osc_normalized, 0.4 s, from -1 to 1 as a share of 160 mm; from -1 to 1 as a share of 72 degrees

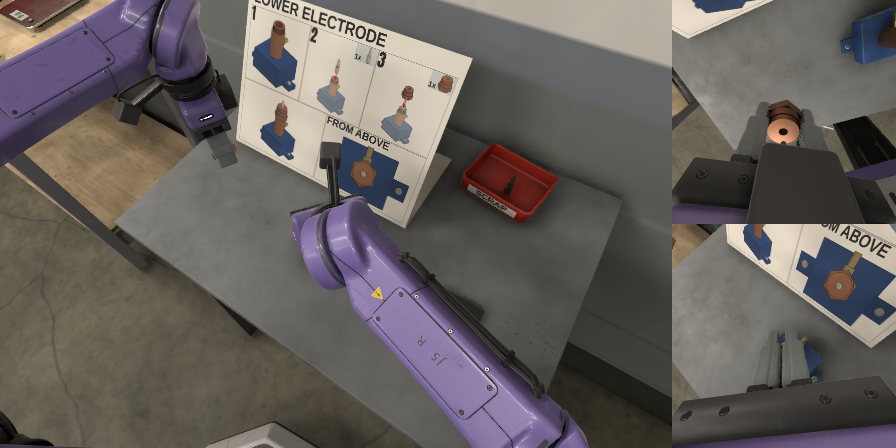R 555 10 137, 51 48 -71, 68 -73 0, 6. L 567 191 179, 0 0 -100, -61 -80 0, 34. Base. Camera 293 -186 636, 43 29 -86, 46 -89 -7

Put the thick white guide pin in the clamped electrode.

[0.002, 0.000, -0.037, 0.000, 0.000, 0.000, 1.00, 0.000, 0.000, 0.000, 0.000, 0.000, 0.000, 0.99, 0.000, 0.000, 0.000]
